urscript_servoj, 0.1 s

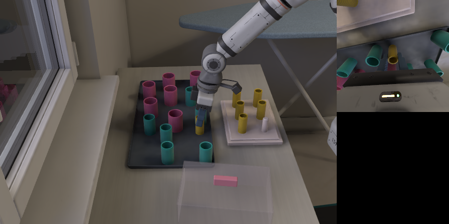R joints 15 29 108 1 33 0, 590 -142 57, 17 -4 -98, 26 97 0, 26. Torso joints 372. Camera 796 889 821, -8 -82 -57, -99 13 -4
servoj([0.2640, 0.5136, 1.8787, 0.0091, 0.5706, -0.0073])
rq_move(194)
set_torso([0.372])

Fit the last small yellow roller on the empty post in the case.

servoj([0.2639, 0.4850, 1.8675, 0.0085, 0.6101, -0.0067])
rq_move(205)
